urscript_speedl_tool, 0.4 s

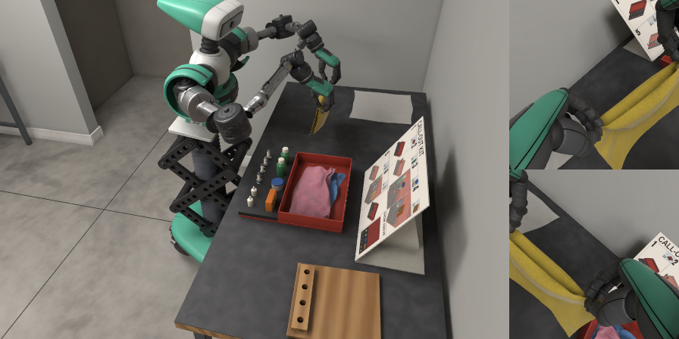R 204 760 1293, 2 100 8, 99 -1 -11, 0, tips 17 42 123, 22 57 126, 4 56 125, -13 50 122, -28 52 109. L 253 761 1473, -2 100 -8, -90 1 44, 0, tips 16 -46 122, 23 -58 126, 4 -58 124, -13 -52 122, -27 -54 109. Base. Camera 975, -3 63 78, 100 5 0

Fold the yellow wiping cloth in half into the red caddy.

speedl(in_tool([-0.051, -0.007, -0.002, 0.00, 0.00, 0.00]), a=5) # right
rq_move(255) # right
set_thumb([0.000, 0.000, 0.000]) # right
set_index([0.000, 0.000, 0.000]) # right
set_middle([0.000, 0.000, 0.000]) # right
set_ring([0.000, 0.000, 0.000]) # right
set_little([0.000, 0.000, 0.000]) # right
speedl(in_tool([0.050, -0.011, 0.006, 0.00, 0.00, 0.00]), a=5) # left
rq_move(255) # left
set_thumb([0.000, 0.000, 0.000]) # left
set_index([0.000, 0.000, 0.000]) # left
set_middle([0.000, 0.000, 0.000]) # left
set_ring([0.000, 0.000, 0.000]) # left
set_little([0.000, 0.000, 0.000]) # left
set_base([0.000, 0.000, 0.000])
